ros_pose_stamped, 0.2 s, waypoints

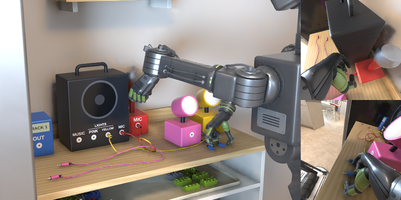R 395 -23 6, -39 9 -92, 20 98 1, 37, tips 15 11 113, 15 82 114, 7 44 74, -10 40 66, -22 39 59. L 670 167 162, 43 -28 -86, -6 -96 28, 11, tips 17 -28 106, 17 -66 108, 6 -44 75, -10 -40 66, -21 -39 60. Base. Camera -835 1151 627, 80 -55 -25, -57 -82 0
right_pose: {position: {x: 0.3949, y: -0.0228, z: 0.0056}, orientation: {x: -0.098, y: -0.974, z: -0.025, w: 0.202}}
right_gripper: {position: 0.0371}
right_thumb: {thumb_x: 0.0153, thumb_y: 0.0106, thumb_z: 0.1129}
right_index: {index_x: 0.0153, index_y: 0.0818, index_z: 0.1141}
right_middle: {middle_x: 0.0066, middle_y: 0.0437, middle_z: 0.0738}
right_ring: {ring_x: -0.0098, ring_y: 0.0400, ring_z: 0.0660}
right_little: {little_x: -0.0215, little_y: 0.0393, little_z: 0.0592}
left_pose: {position: {x: 0.6697, y: 0.1671, z: 0.1619}, orientation: {x: 0.964, y: 0.001, z: 0.222, w: 0.144}}
left_gripper: {position: 0.0112}
left_thumb: {thumb_x: 0.0169, thumb_y: -0.0284, thumb_z: 0.1062}
left_index: {index_x: 0.0174, index_y: -0.0658, index_z: 0.1078}
left_middle: {middle_x: 0.0057, middle_y: -0.0435, middle_z: 0.0747}
left_ring: {ring_x: -0.0099, ring_y: -0.0403, ring_z: 0.0660}
left_little: {little_x: -0.0213, little_y: -0.0394, little_z: 0.0599}
base: {forward: 0.0000, left: 0.0000, turn_left: 0.000}

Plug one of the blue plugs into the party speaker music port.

right_pose: {position: {x: 0.3947, y: -0.0359, z: 0.0036}, orientation: {x: -0.098, y: -0.974, z: -0.022, w: 0.203}}
right_gripper: {position: 0.0383}
right_thumb: {thumb_x: 0.0154, thumb_y: 0.0103, thumb_z: 0.1129}
right_index: {index_x: 0.0151, index_y: 0.0839, index_z: 0.1147}
right_middle: {middle_x: 0.0066, middle_y: 0.0437, middle_z: 0.0739}
right_ring: {ring_x: -0.0098, ring_y: 0.0400, ring_z: 0.0662}
right_little: {little_x: -0.0213, little_y: 0.0394, little_z: 0.0593}
left_pose: {position: {x: 0.6699, y: 0.1685, z: 0.1613}, orientation: {x: 0.964, y: 0.001, z: 0.221, w: 0.145}}
left_gripper: {position: 0.0119}
left_thumb: {thumb_x: 0.0172, thumb_y: -0.0275, thumb_z: 0.1067}
left_index: {index_x: 0.0173, index_y: -0.0675, index_z: 0.1071}
left_middle: {middle_x: 0.0056, middle_y: -0.0437, middle_z: 0.0747}
left_ring: {ring_x: -0.0100, ring_y: -0.0404, ring_z: 0.0658}
left_little: {little_x: -0.0210, little_y: -0.0394, little_z: 0.0600}
base: {forward: 0.0001, left: 0.0000, turn_left: 0.000}
